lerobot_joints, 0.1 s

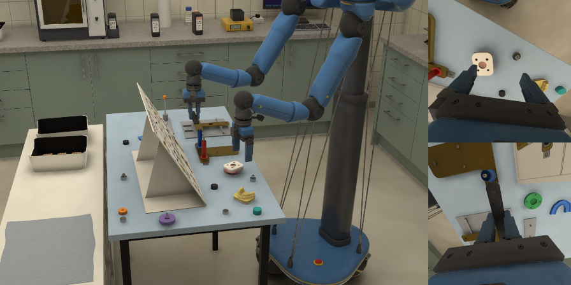R joints -2 27 85 0 -112 107, 585 -196 127, 0 0 -100, 97 -26 0, 23. L joints -3 20 91 0 -112 3, 550 195 107, 0 0 -100, 0 100 0, 94. Torso joints 789. Base. Camera 1485 1910 1065, -39 -82 -42, -90 43 0
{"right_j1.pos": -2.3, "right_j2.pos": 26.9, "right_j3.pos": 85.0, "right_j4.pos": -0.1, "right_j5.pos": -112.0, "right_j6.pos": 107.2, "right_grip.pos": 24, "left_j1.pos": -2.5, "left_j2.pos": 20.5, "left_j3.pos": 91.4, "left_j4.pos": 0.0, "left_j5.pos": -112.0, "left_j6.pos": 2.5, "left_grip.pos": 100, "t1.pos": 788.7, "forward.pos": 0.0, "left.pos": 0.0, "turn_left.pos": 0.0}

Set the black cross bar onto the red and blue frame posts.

{"right_j1.pos": -7.9, "right_j2.pos": 29.5, "right_j3.pos": 82.3, "right_j4.pos": 0.1, "right_j5.pos": -111.9, "right_j6.pos": 112.8, "right_grip.pos": 0, "left_j1.pos": -2.5, "left_j2.pos": 20.5, "left_j3.pos": 91.4, "left_j4.pos": 0.0, "left_j5.pos": -111.9, "left_j6.pos": 2.5, "left_grip.pos": 100, "t1.pos": 788.7, "forward.pos": 0.0, "left.pos": -0.1, "turn_left.pos": 0.0}
